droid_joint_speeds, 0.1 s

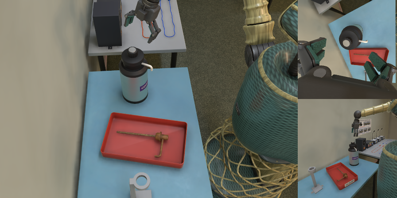R joints 168 38 34 113 129 70 170, 631 -236 424, 29 -2 -96, -77 59 -24, 112. Torso joints 453. Camera 631 687 1198, -2 -59 -81, -100 4 0

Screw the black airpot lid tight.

done
